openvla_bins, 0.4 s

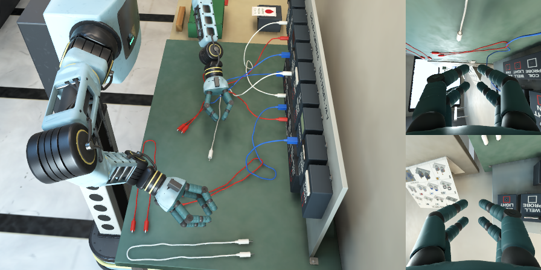R 9 198 992, 84 53 4, 41 -70 59, 18, tips 19 -17 131, 19 17 131, -19 17 131, -19 -17 131. L 57 -64 1341, 13 98 -14, 99 -12 9, 13, tips 19 15 131, 19 -15 131, -19 -14 131, -19 14 131. Base. Camera 1112, 0 -65 -76

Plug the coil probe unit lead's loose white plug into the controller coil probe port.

128 128 128 128 128 128 41 128 128 128 128 128 128 128 128 128 128 128 128 112 161 128 128 157 161 30 128 128 128 128 128 128 128 128 128 128 128 128 128 128 128
